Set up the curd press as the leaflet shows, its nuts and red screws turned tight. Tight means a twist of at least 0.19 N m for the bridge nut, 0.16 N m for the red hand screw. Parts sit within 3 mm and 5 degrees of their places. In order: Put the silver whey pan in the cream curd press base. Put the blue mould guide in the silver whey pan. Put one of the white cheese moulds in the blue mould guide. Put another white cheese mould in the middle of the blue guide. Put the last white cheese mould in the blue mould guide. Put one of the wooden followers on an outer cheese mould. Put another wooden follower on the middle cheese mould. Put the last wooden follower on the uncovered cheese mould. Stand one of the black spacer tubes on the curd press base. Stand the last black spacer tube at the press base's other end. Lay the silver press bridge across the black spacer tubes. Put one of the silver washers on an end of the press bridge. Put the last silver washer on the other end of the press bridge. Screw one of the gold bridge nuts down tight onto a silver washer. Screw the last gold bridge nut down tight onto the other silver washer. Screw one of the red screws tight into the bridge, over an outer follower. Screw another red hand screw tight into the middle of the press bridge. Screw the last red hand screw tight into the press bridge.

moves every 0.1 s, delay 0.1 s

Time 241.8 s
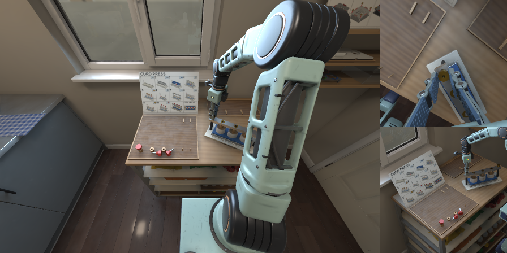C549 R534631387500600501572499570024e542517311

R500500499500556500500e491499499
R500500499501554500500
R500500499501554501500
R500500499500555501500
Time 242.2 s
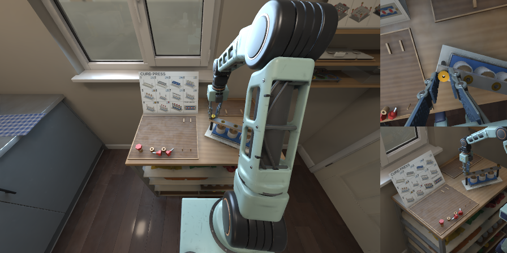C549 R534631387501600502600499494025e537517310

R500500499500554501500
R500500499500555501500
R500500499500555501500
R500500499500555500500
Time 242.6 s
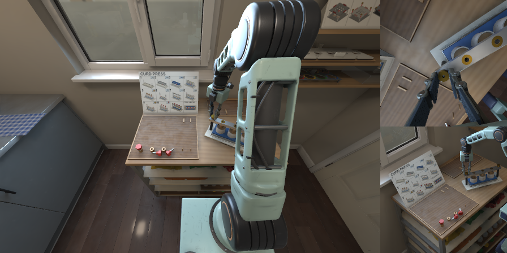C549 R535631387500600501564501423025e532516310

R500500499500556500500
R500500499500554500500
R500500499501555500500
R500500499501555500500
